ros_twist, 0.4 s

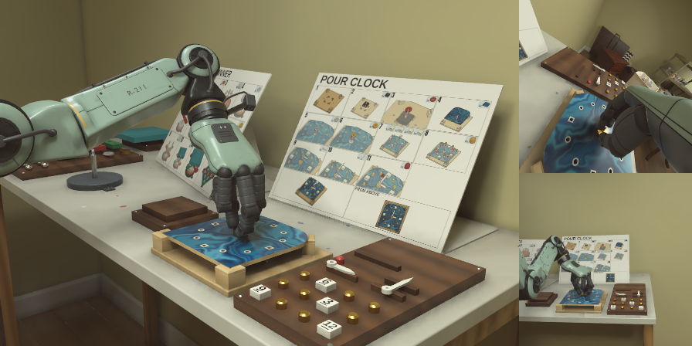R 615 112 878, 1 0 -100, 19 -98 0, 9, tips 15 43 146, 29 59 144, 9 81 151, -13 49 74. Camera 397 -686 1164, 29 93 -24, 95 -30 0

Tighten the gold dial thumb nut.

twist: {linear: {x: -0.001, y: 0.000, z: 0.001}, angular: {x: 0.00, y: 0.00, z: 0.02}}
gripper: {position: 0.037}
thumb: {thumb_x: 0.007, thumb_y: -0.006, thumb_z: 0.004}
index: {index_x: -0.003, index_y: 0.043, index_z: 0.007}
middle: {middle_x: -0.002, middle_y: -0.006, middle_z: -0.001}
ring: {ring_x: 0.000, ring_y: 0.000, ring_z: 0.007}
